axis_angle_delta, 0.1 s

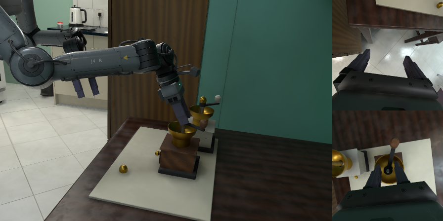R 671 -216 938, 43 -13 -89, -27 -96 0, 39. L 315 149 885, 34 -33 -88, -45 -88 15, 94. Camera 508 -1046 1281, 11 93 -36, 99 -9 8

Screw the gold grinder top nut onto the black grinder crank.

right position: -0.3 0.1 0.8; rotation: 0.23 -0.96 0.13 0.1
left position: 0.0 0.0 0.0
